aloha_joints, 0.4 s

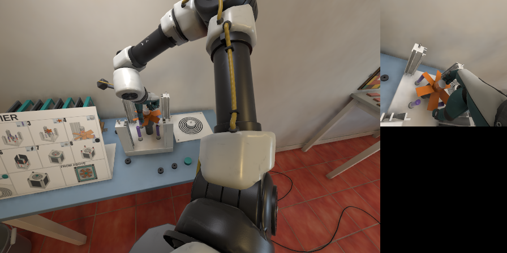R joints -21 134 105 -97 61 -67, 427 -449 190, 0 0 -100, 26 -97 0, 74, tips 15 5 124, 24 93 125, 7 94 126, -10 40 66, -21 39 60. Torso joints 269. Base. Head -64 42. Camera 76 -81 610, 26 -66 -70, -89 -44 9
[-0.367, 2.334, 1.832, -1.699, 1.062, -1.165, 0.77, 0.015, 0.005, 0.124, 0.024, 0.093, 0.125, 0.007, 0.094, 0.126, -0.010, 0.040, 0.066, -0.021, 0.039, 0.060, 0.269, 0.000, 0.000, 0.000, -1.115, 0.734]

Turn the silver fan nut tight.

[-0.368, 2.395, 1.912, -1.684, 1.058, -1.073, 0.71, 0.014, 0.004, 0.124, 0.023, 0.086, 0.125, 0.006, 0.089, 0.126, -0.010, 0.040, 0.066, -0.021, 0.039, 0.060, 0.269, 0.000, 0.000, 0.000, -1.113, 0.733]
